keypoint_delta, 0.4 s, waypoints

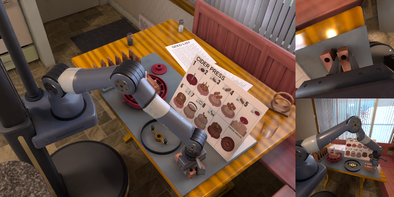R 173 1073 581, 0 100 0, -84 0 -54, 27. Base. Camera 1862, 0 73 68, 100 0 0

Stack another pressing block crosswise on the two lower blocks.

R497468507494501495509501504 B500500500
